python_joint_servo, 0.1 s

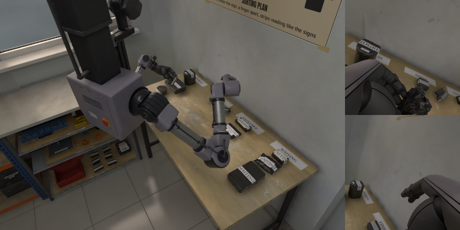R joints 12 45 130 58 -65 23, 519 -275 281, 25 43 -87, 90 23 38, 96, tips 15 -12 123, 26 106 124, 5 106 125, -11 40 66, -27 38 60. L joints 28 5 100 51 -92 41, 573 115 186, -24 -83 -50, -95 10 29, 23, tips 15 -25 125, 22 -64 125, 5 -63 126, -11 -40 64, -27 -37 59. Torso joints 390. Base. Camera -483 -772 1075, 57 50 -66, 60 -80 -9
right.servo_j([0.210, 0.784, 2.263, 1.020, -1.132, 0.397])
right.gripper.move(0.096)
right.move_thumb(0.015, -0.012, 0.123)
right.move_index(0.026, 0.106, 0.124)
right.move_middle(0.005, 0.106, 0.125)
right.move_ring(-0.011, 0.040, 0.066)
right.move_little(-0.027, 0.038, 0.060)
left.servo_j([0.481, 0.090, 1.747, 0.899, -1.605, 0.719])
left.gripper.move(0.023)
left.move_thumb(0.015, -0.025, 0.125)
left.move_index(0.022, -0.064, 0.125)
left.move_middle(0.005, -0.063, 0.126)
left.move_ring(-0.011, -0.040, 0.064)
left.move_little(-0.027, -0.037, 0.059)
torso.move(0.390)
base.move(0.000, 0.000, 0.000)

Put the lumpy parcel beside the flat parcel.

right.servo_j([0.231, 0.760, 2.262, 1.012, -1.132, 0.511])
right.move_ring(-0.011, 0.040, 0.065)
right.move_little(-0.027, 0.038, 0.059)
left.servo_j([0.507, 0.010, 1.688, 0.958, -1.629, 0.893])
left.gripper.move(0.009)
left.move_thumb(0.015, -0.028, 0.124)
left.move_index(0.022, -0.062, 0.125)
left.move_middle(0.005, -0.063, 0.125)
